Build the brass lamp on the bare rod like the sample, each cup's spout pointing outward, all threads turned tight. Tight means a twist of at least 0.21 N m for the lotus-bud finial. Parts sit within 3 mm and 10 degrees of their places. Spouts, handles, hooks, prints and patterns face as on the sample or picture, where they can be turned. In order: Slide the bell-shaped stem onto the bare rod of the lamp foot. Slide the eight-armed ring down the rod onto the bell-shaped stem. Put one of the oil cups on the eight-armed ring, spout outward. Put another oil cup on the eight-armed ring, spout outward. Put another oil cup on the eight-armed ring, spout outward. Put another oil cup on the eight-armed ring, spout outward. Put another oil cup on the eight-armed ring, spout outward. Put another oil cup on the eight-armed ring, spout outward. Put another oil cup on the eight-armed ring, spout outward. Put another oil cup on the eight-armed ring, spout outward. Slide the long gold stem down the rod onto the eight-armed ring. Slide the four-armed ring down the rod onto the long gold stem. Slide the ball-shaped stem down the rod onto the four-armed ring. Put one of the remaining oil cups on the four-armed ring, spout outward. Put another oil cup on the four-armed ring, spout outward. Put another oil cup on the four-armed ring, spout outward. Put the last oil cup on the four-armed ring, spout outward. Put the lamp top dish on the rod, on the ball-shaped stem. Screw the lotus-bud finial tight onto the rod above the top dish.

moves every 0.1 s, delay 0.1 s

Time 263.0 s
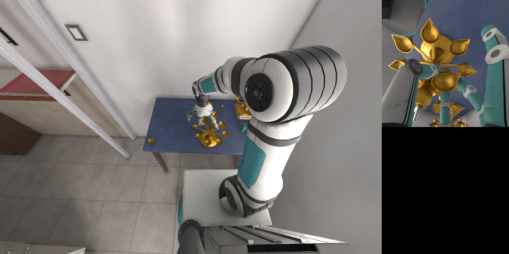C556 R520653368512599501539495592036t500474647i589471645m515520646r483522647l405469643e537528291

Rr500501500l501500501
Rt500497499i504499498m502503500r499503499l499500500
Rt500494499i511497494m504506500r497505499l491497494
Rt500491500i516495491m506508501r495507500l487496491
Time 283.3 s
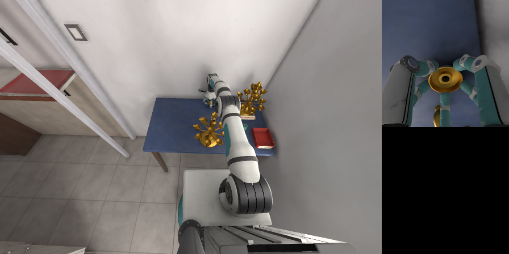C556 R544701450507600503596492526050t500469647i532490646m521528646r480527646l468490646e543605351

R501484497
R500474493i484504494m488485493
R499467488
R498461480500499500500
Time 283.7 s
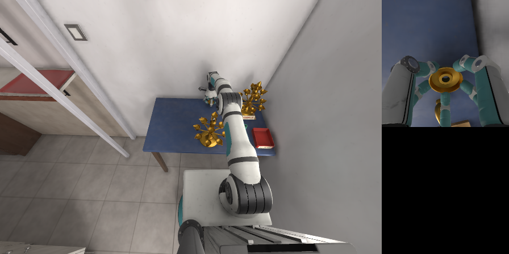C556 R543693448507600504596492526050t500470646i532490646m521527646r480527646l468490646e543593349

R498459471
R497458465
R496460463
R496463461
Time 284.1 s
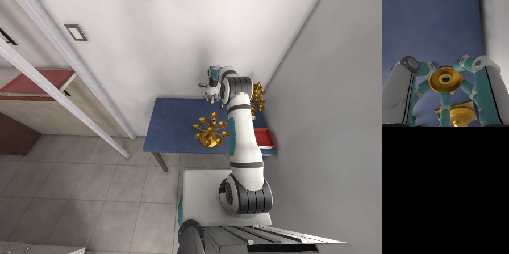C556 R542675436508600504596492527049t500470646i532490646m521527646r480527646l468490646e542566339

R497464460
R497464460
R497465460
R496466459499499500500
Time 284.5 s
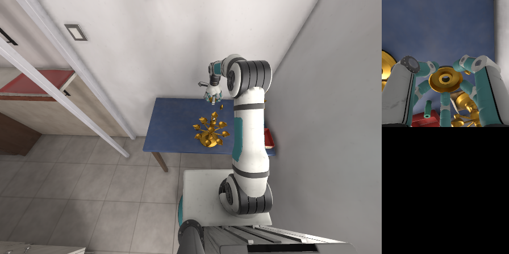C556 R540660419508600504596492527049t500470646i532490646m521527646r480527646l468490646e542547324

R496467458
R496468457
R496469456
R496471455
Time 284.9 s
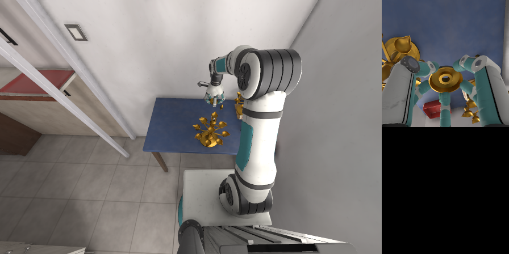C556 R538646400508600504596491528049t500470646i532490646m521527646r480527646l468490646e542534306

R496473454
R495475453i485504494m487486493l517506493
R495477453
R496481455
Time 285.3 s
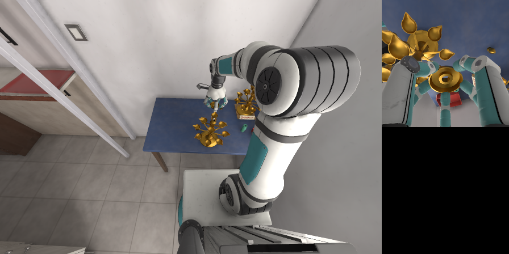C556 R535635380508600504596491528050t500470646i532490646m521527646r480527646l468490646e543525285

R497486460
R498490470
R498494480499499500500
R499497490
